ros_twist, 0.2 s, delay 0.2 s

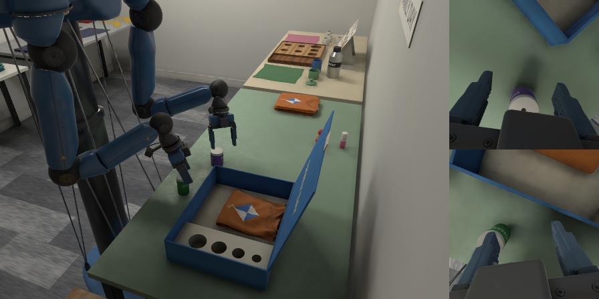R 310 0 140, 25 17 -95, 54 -84 -1, 70. L 359 235 137, 18 -25 -95, -80 -61 1, 80. Base. Camera 791 -850 881, -31 78 -55, 93 36 -1

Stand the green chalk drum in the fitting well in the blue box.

right_twist: {linear: {x: -0.118, y: 0.065, z: -0.010}, angular: {x: 0.03, y: -0.09, z: 0.42}}
right_gripper: {position: 0.071}
left_twist: {linear: {x: -0.103, y: 0.092, z: -0.012}, angular: {x: -0.02, y: -0.01, z: -0.67}}
left_gripper: {position: 0.080}
cmd_vel: {linear: {x: 0.000, y: 0.000}, angular: {z: 0.00}}
